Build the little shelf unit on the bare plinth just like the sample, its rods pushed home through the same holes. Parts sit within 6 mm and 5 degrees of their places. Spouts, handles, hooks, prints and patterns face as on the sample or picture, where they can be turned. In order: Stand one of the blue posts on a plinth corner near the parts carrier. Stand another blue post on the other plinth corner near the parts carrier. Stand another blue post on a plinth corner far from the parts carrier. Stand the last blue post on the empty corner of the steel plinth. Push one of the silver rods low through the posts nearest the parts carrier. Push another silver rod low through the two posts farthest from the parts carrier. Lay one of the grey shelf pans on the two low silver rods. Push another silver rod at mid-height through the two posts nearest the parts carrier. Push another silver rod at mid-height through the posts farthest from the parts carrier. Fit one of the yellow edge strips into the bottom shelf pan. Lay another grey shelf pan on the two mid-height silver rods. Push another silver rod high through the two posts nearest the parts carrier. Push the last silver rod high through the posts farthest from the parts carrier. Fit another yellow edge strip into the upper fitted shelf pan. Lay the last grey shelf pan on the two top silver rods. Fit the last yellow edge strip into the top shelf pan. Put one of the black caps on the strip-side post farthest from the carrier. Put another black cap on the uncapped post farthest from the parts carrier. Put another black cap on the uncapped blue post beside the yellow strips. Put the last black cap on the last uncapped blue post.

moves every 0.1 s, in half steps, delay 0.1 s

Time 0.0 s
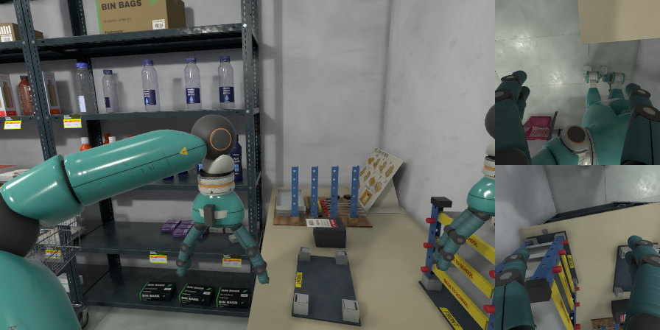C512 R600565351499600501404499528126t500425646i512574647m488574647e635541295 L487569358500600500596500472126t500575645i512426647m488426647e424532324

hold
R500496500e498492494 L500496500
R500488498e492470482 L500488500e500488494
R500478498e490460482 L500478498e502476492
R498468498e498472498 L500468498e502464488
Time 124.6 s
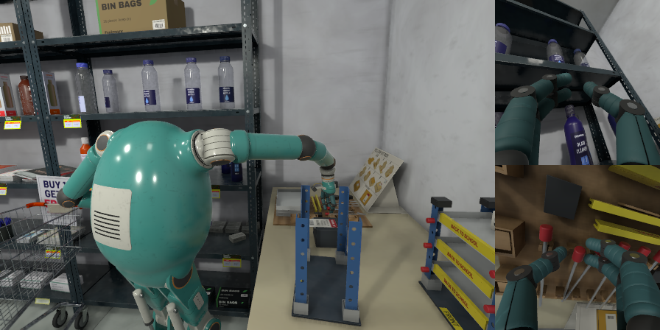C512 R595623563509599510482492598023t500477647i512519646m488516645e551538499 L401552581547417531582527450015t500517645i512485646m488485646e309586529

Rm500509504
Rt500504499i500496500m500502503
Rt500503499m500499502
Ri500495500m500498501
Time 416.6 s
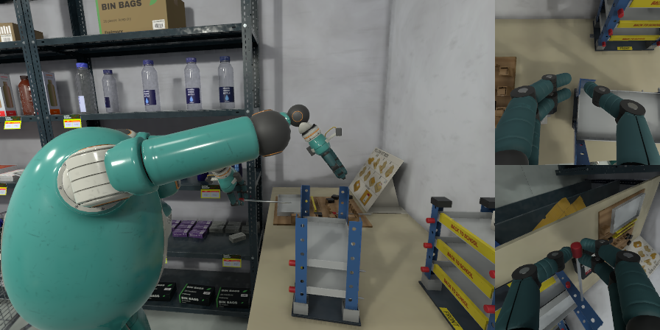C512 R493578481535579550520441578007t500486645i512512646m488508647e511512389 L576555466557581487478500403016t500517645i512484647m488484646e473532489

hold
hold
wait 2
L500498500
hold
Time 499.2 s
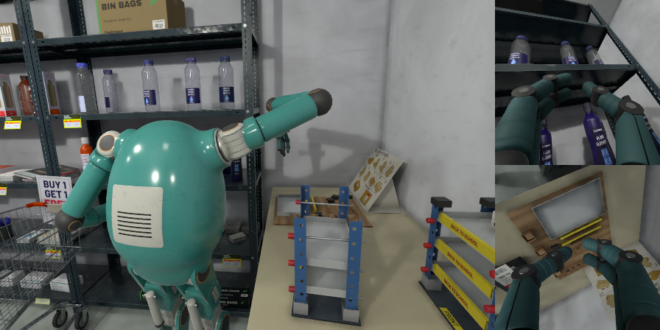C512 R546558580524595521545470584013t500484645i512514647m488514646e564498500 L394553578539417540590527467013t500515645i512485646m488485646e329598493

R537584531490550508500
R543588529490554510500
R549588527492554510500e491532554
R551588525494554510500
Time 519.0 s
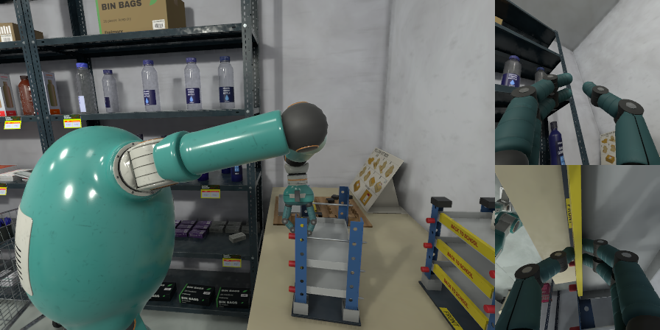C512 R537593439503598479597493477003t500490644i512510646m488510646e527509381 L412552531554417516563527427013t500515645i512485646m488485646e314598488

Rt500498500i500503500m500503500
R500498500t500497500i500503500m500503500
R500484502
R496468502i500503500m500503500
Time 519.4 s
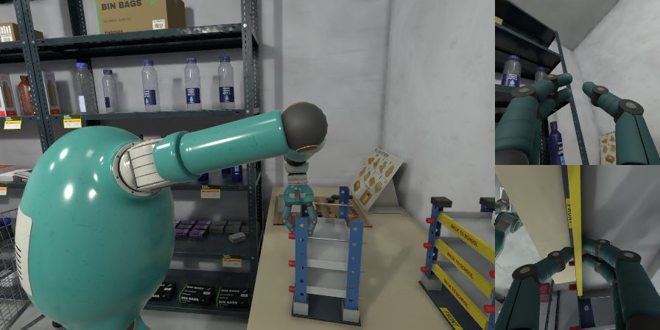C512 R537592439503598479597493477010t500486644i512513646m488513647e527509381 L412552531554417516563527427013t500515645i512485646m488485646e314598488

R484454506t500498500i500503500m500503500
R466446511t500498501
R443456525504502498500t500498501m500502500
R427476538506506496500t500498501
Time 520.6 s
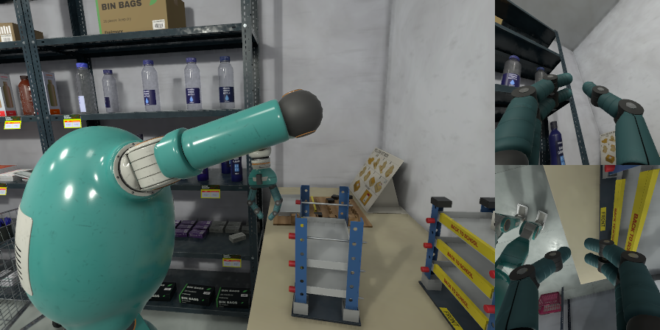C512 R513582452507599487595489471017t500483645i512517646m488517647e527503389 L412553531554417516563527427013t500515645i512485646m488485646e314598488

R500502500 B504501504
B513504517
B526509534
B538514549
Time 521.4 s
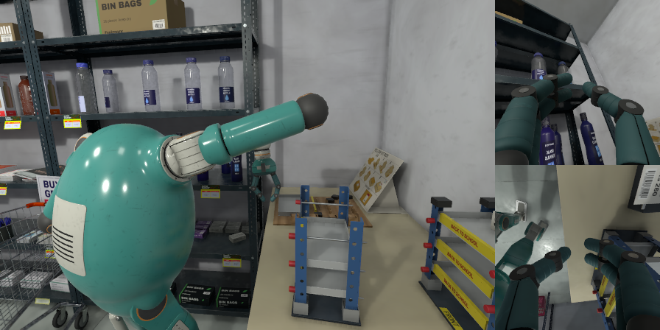C512 R517582504510599489599490494017t500483645i512517646m488517647e545503446 L401553557549417529579527444013t500515645i512485646m488485646e315598492

B537514548
B525509533
B511504516
hold
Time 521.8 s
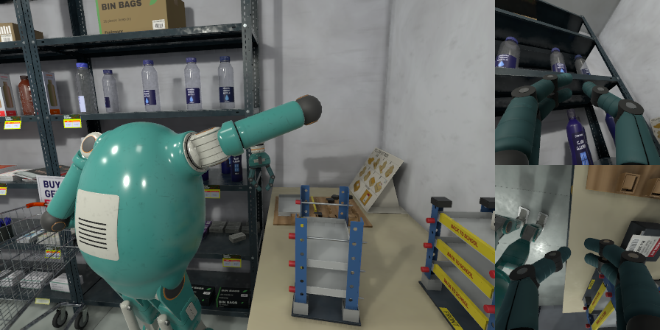C512 R514582528511599489599490505017t500483645i512517646m488517647e549503473 L393553568545417534584527453013t500515645i512485646m488485646e316598493

hold
hold
hold
hold
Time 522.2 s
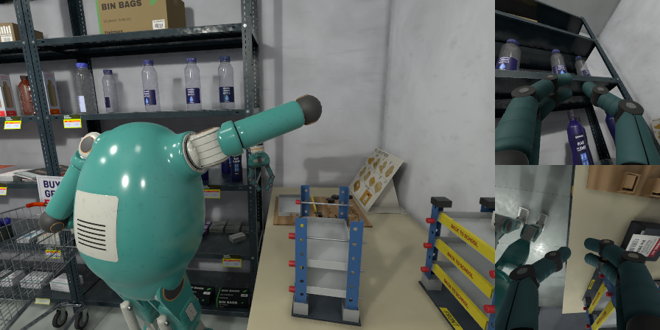C512 R514582526511599490599490505017t500483645i512517646m488517647e548503472 L393553566545417533584527453013t500515645i512485646m488485646e315598493

hold
hold
R508508516502502498500m500499500
R517520534504502498500t500505498i500497499m500496498
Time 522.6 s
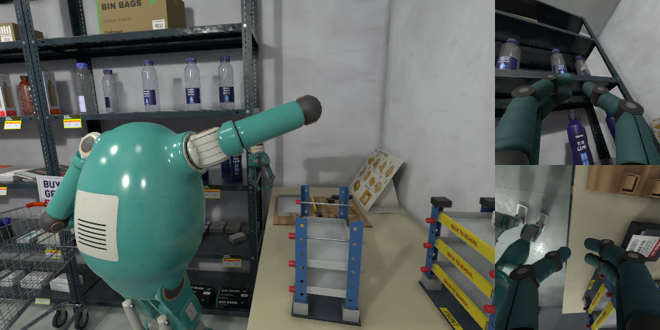C512 R515582527511599491599489504017t500483645i512517646m488517647e548504473 L393553566545417533584527453013t500515645i512485646m488485646e316598493

R527532555508504498500t500502500i500498500m500498500
R538540573510506496500t500505498i500497499m500496499
R542546583512508494500t500509497i500493498m500493498
R544550587512508494500t500500501i500500501m500499500e489528552
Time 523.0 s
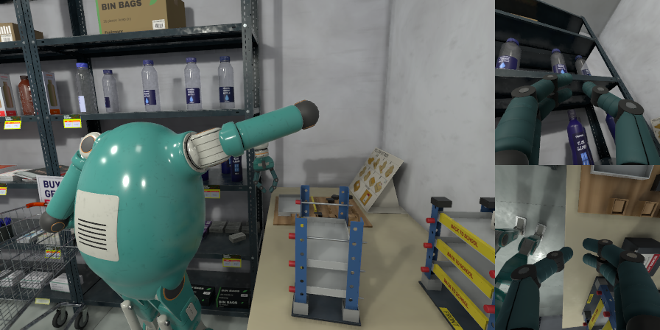C512 R522591542514599496599486499008t500488644i512514645m488513645e548509481 L393553566545417533584527453013t500515645i512485646m488485646e316598493

R544548585512506494500t500504499i500497499m500497499e487528552
R544548587514506492500t500494503i500503502m500504502e485532552
R544550587514508492500e483538552
R544548589514508494500e479540553
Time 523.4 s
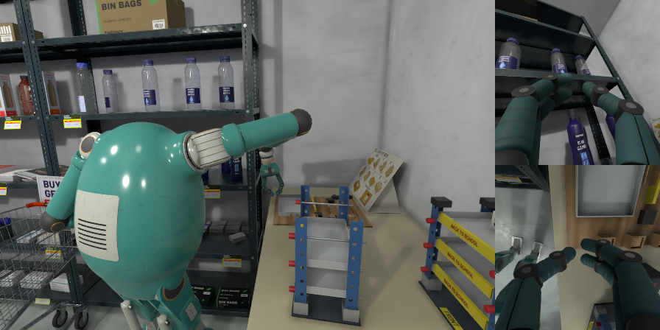C512 R531601561518598504598482492009t500487645i512514646m488513646e544516493 L393553566545417533584527453013t500515645i512485646m488485646e316598493

R544548589514506494500e477544553
R544550587514506494500e471548553
R542546585514508494500e467550553
R540540579514506494500e465548549
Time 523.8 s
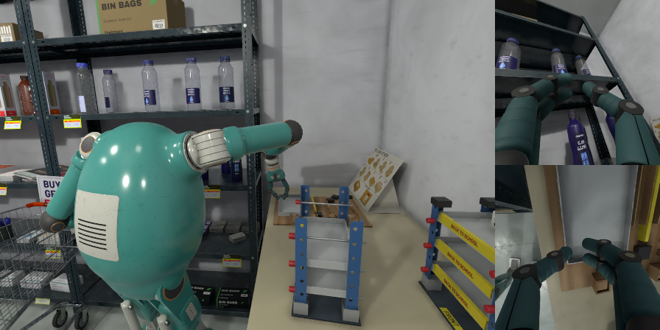C512 R541611581522597512597479485012t500485646i512514647m488514647e538526505 L393552566545417533584527453013t500515645i512485646m488485646e316598493

R530536559510504494500
R519520542
R510508520504502498500
hold
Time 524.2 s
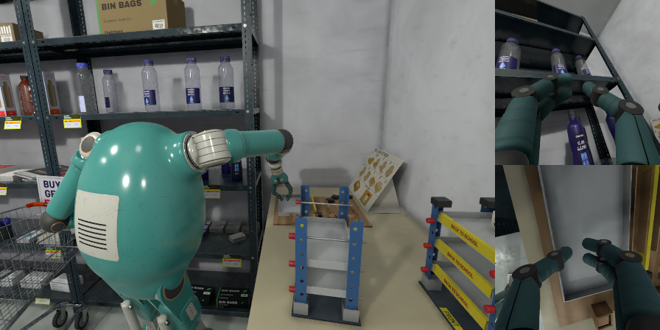C512 R545617590525596515596478482012t500485646i512514647m488514647e533533511 L393553566545417533584527453013t500515645i512485646m488485646e316598493

hold
R500502500
hold
R498500502
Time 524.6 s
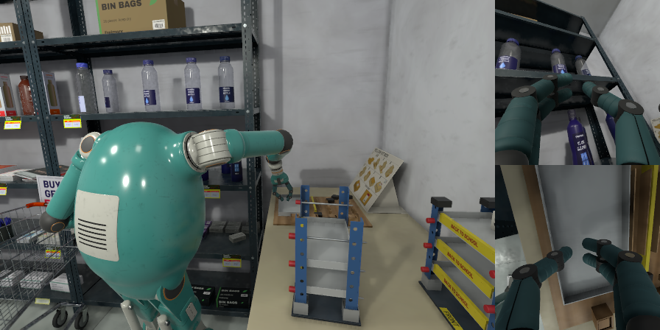C512 R545617590525595516596478482012t500485646i512514647m488514647e532533511 L393553566545417533584527453013t500515645i512485646m488485646e316598493

R490500508500498496500
R482502516500494494500
R475504525498492490500
R473504529498492488500
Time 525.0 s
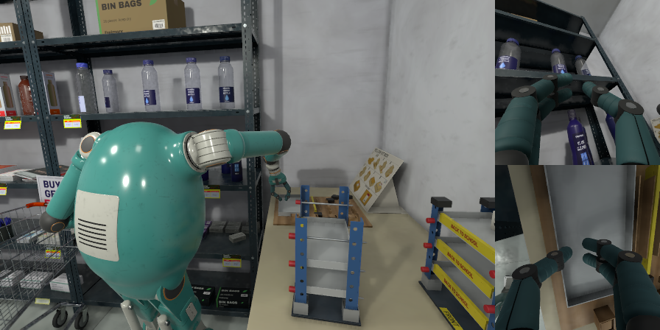C512 R542618593529594516595473485013t500485646i512514647m488514647e529534514 L393553566545417533584527453013t500515645i512485646m488485646e316598493

R473504527498492490500
R481502520500494492500
hold
R498500502500500498500
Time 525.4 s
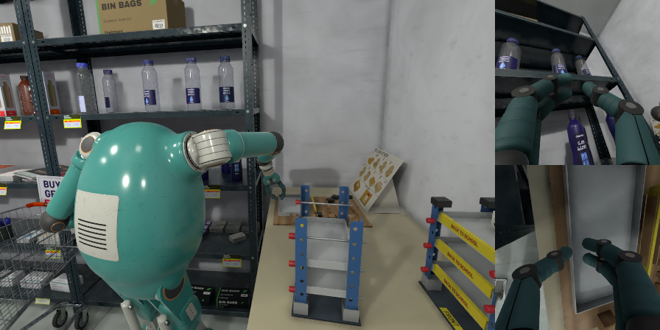C512 R538618597534593517594468489013t500485646i512514647m488514647e524535518 L393553566545417533584527453013t500515645i512485646m488485646e316598493

hold
hold
R502512500
R502524498
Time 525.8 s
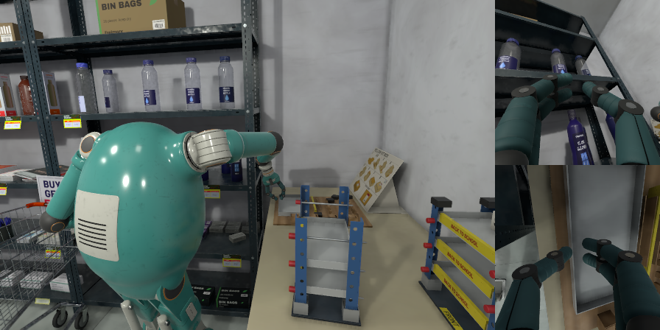C512 R538619597534592517594467489013t500485646i512514647m488514647e524536518 L393553566545417533584527453013t500515645i512485646m488485646e316598493

R502530498
R502528500
R500528500
R498524500
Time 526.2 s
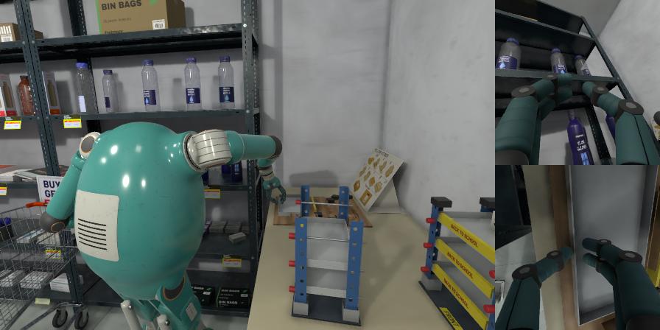C512 R538625597534593517594467489013t500485646i512514647m488514647e523540519 L393553566545417533584527453013t500515645i512485646m488485646e316598493

R500514500
hold
hold
Rt500497501
Rt500501501i500495500m500496500
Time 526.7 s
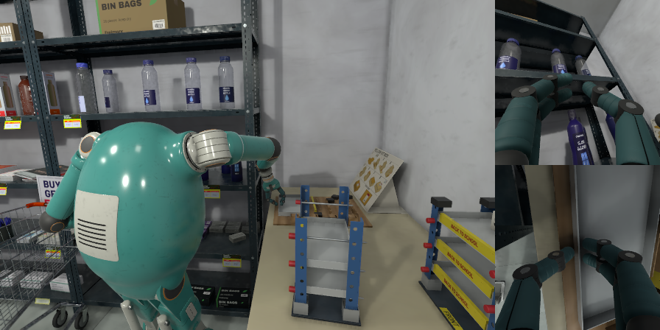C512 R538626597534593517594468489010t500487644i512514647m488514647e522541519 L393553566545417533584527453013t500515645i512485646m488485646e316598493

R504504498t500503501m500495500
R504500498i500494500m500495500e500492502
Rt500503501i500494500m500494500
Rt500498501i500494500m500495500
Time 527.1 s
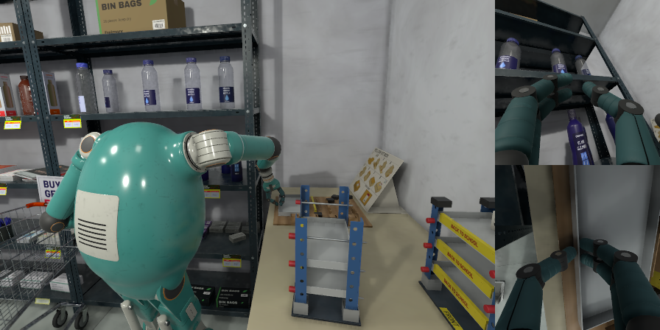C512 R538626597534593517594468489002t500490645i512509647m488509647e522540519 L393553566545417533584527453013t500515645i512485646m488485646e316598493

Rt500499500i500497500m500497500
Rt500510496i500492496m500493497
Rt500520489i500486492m500487492
Rt500527484i500481489m500482489
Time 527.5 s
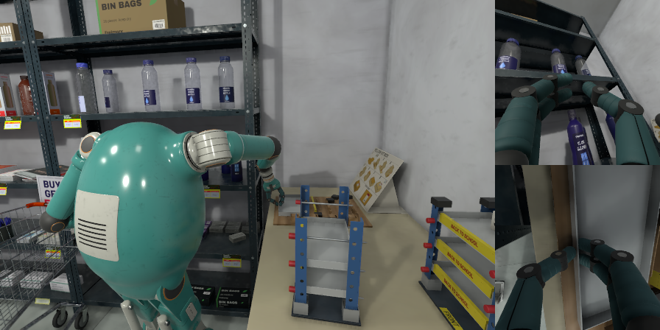C512 R538626597534593517594468489000t500491645i512507647m488506646e522540519 L393553566545417533584527453013t500515645i512485646m488485646e316598493

Rt500525485i500481489
Ri500480489m500482490
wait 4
R498498500
hold
Rt500521488i500481490m500484492
Rt500517492i500485493m500488495
hold
R500496500m500488494
R500490500498500490500t500517491
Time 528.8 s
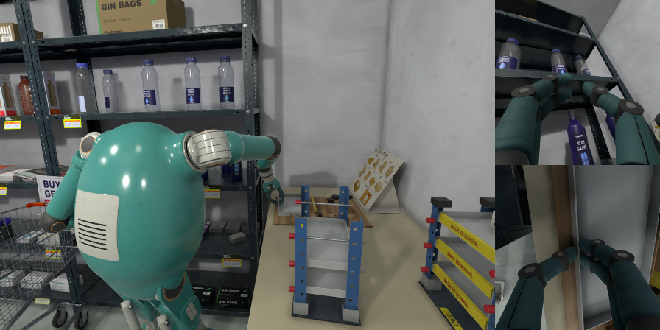C512 R538626597534593517594468489000t500492645i512507647m488506646e522540519 L393553566545417533584527453013t500515645i512485646m488485646e316598493

R498480500498500484500
R496468500498500488500
R498458500500500494500t500519489i500482490m500485492
R500456500t500521488i500479489m500483491
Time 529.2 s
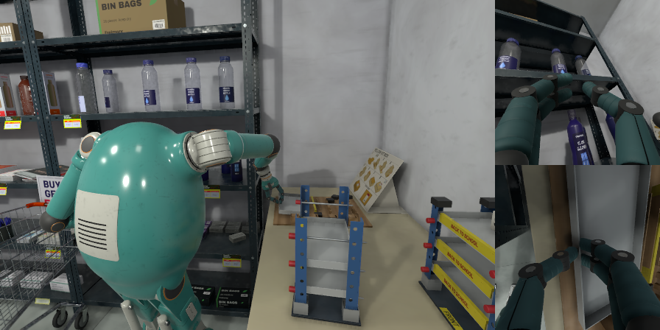C512 R538621597541590516591460489000t500493644i512508647m488507646e522536520 L393553566545417533584527453013t500515645i512485646m488485646e316598493

R500464498t500523486i500476486m500480489
R498480500t500522487
Rm500478488
hold
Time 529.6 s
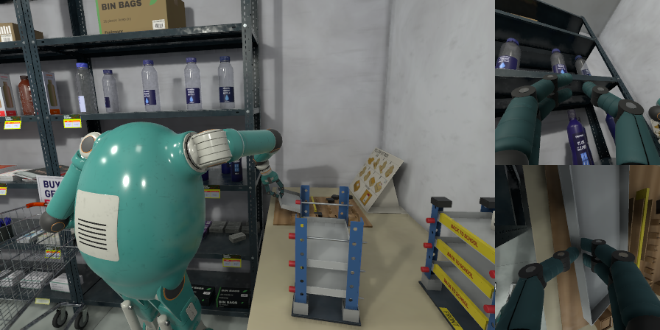C512 R538615597541590516591460489000t500494644i512509647m488508647e523533519 L393553566545417533584527453013t500515645i512485646m488485646e316598493

hold
hold
R500482496
R498466492500500496500
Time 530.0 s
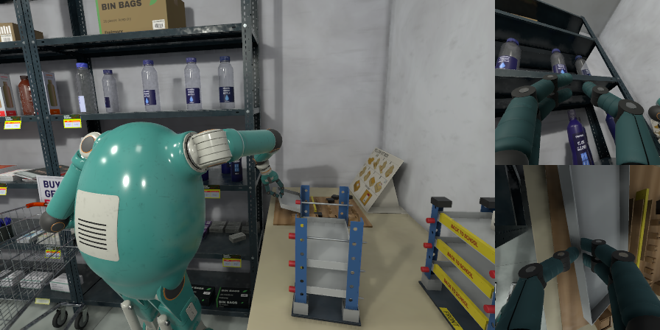C512 R538615597541590516591460489000t500494644i512509647m488508647e523533519 L393553566545417533584527453013t500515645i512485646m488485646e316598493

R498456488e512462492
R496458484e514462488
R497458478e518464482
R495462472e519466478
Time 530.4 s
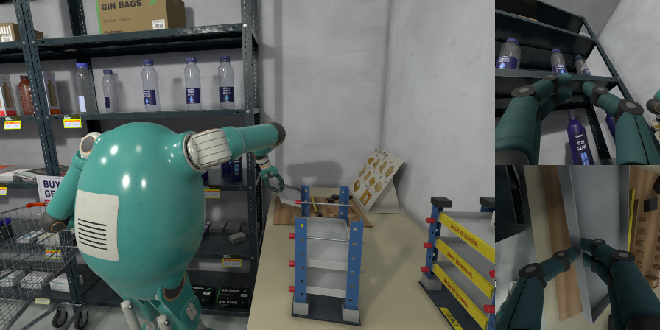C512 R537605594542589516591459489000t500494644i512508647m488508647e527524516 L393553566545417533584527453013t500515645i512485646m488485646e316598493

R495468472e519470480
R495474474t500521488m500477487e516476482
R498484484e510486490
Re502494498
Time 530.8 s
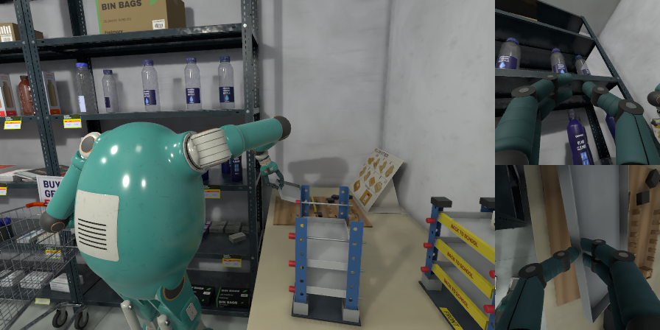C512 R537600588542589517591459489000t500494644i512508647m488508647e531519512 L393552566545417533584527453013t500515645i512485646m488485646e316598493

hold
hold
hold
hold
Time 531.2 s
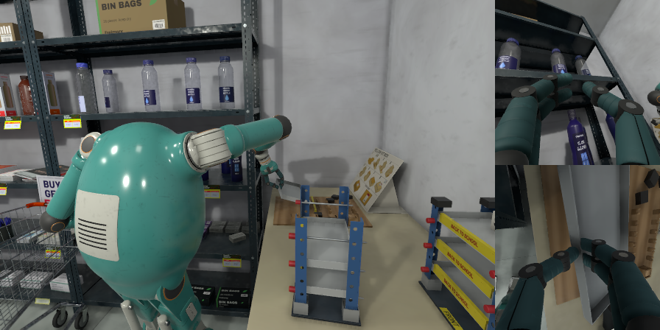C512 R537600589542589516591459489000t500494644i512508647m488508647e531520512 L393553566545417533584527453013t500515645i512485646m488485646e316598493

hold
R500498500
Rt500520489i500475486
hold
hold
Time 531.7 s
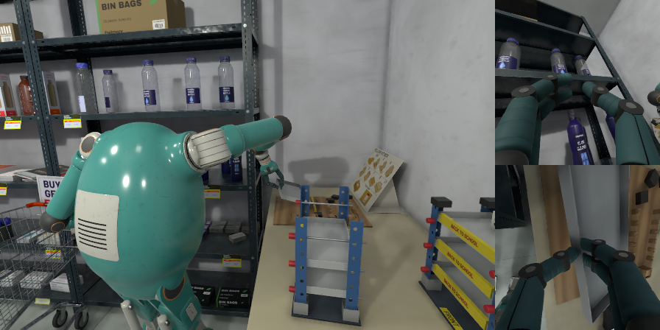C512 R537600588542589516591459489000t500494644i512508647m488508647e531520512 L393553566545417533584527453013t500515645i512485646m488485646e316598493

R498488486
R495478472
R495464454
R493458442e525458457
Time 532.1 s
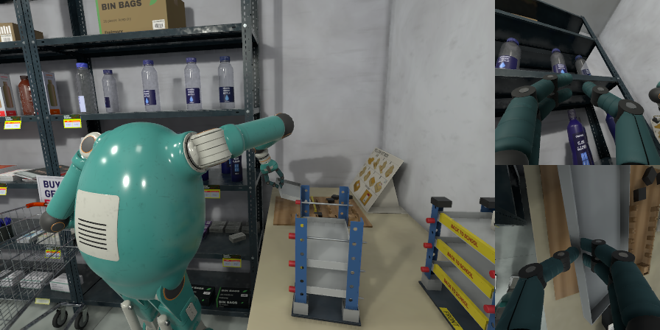C512 R536598585542589516591459489000t500494644i512508647m488508647e533518509 L393553566545417533584527453013t500515645i512485646m488485646e316598493

R490452436e525454451
R490450436e525458447
R496444440498496496500e521460447
R501434450500490492500t500519490i500475485m500476486e517456446
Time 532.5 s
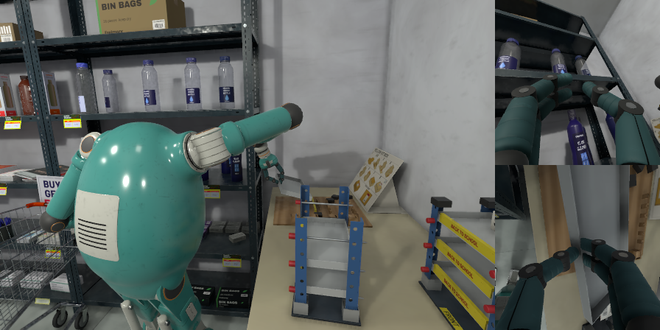C512 R535586569542589517591459491000t500494644i512508647m488508647e540507496 L393553566545417533584527453013t500515645i512485646m488485646e316598493

R509420472502480486500e511456450
R520416491501470480500e507460456
R526410507501466476500e503462460
R528408515501464476500e501468464
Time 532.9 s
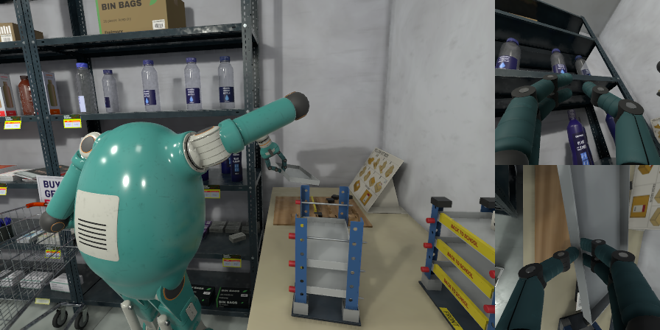C512 R539568567548583528585448507000t500493644i512508647m488508647e542498485 L393553566545417533584527453013t500515645i512485646m488485646e315598493

R526412517503464478500e501470462
R524424513503468478500
R518442510502476482500
R510458508502484488500
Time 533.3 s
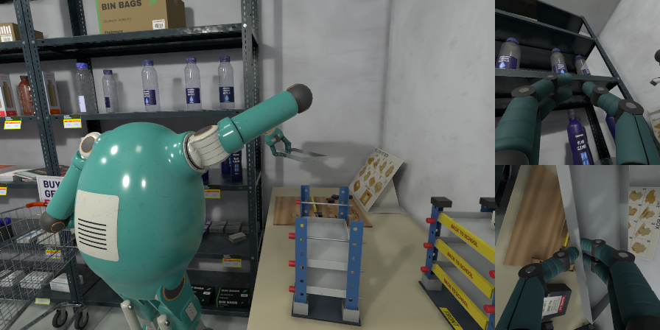C512 R545552570552575541573436525000t500493644i512508647m488508647e543493478 L393553566545417533584527453013t500515645i512485646m488485646e316598493

R506480504
hold
R498498500502500498500
hold
